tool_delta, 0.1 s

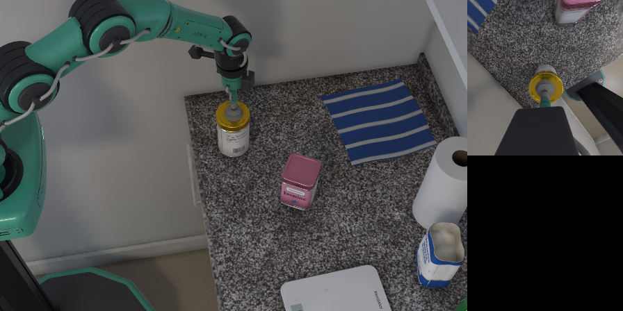R -17 1297 964, 1 100 0, -37 1 -93, 0. Camera 2327, -1 84 55, 100 1 0

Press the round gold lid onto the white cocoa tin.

R499503512499500500500
